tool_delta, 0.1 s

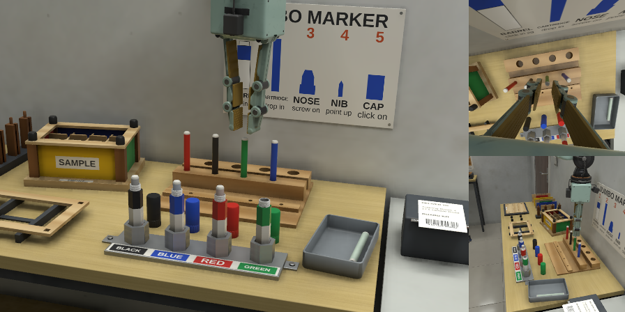R 29 349 1217, 0 100 -1, 85 0 -53, 28. Camera 508, 1 33 94, 100 -2 0

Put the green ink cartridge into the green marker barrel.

R500501500500501500500
